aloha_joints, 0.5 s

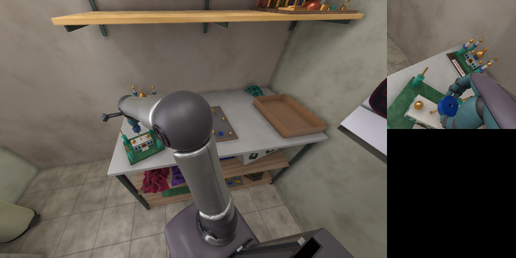R joints -27 19 -11 93 -11 32 24, 592 153 983, 0 0 -100, 100 2 0, 33, tips 15 22 124, 24 70 125, 6 70 125, -10 43 56, -22 42 51. Torso joints 577. Base. Camera 14 116 1466, 62 -34 -71, -47 -88 0
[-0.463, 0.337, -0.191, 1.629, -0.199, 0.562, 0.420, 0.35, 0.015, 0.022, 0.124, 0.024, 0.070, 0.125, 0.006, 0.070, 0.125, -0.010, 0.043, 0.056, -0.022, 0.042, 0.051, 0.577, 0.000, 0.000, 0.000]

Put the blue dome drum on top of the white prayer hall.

[-0.465, 0.349, -0.194, 1.648, -0.204, 0.533, 0.429, 0.19, 0.017, 0.042, 0.120, 0.023, 0.060, 0.123, 0.006, 0.060, 0.122, -0.010, 0.042, 0.056, -0.021, 0.041, 0.051, 0.577, 0.000, 0.000, 0.000]
